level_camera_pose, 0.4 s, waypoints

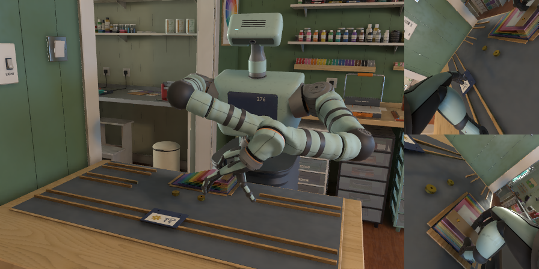R 100 434 1150, -5 100 3, -92 -6 39, 11, tips 15 23 90, 14 55 92, 5 38 54. L 77 395 885, -5 100 -7, 92 2 -38, 81, tips 13 26 94, 18 -104 95, 3 -105 96. Base. Camera 1267, 0 24 97, 100 -2 0
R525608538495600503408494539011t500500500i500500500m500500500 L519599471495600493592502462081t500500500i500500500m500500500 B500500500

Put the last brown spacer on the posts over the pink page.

R525610538495600503408494539000t500502499i501496498 L519599471496600493592501462081i500499500
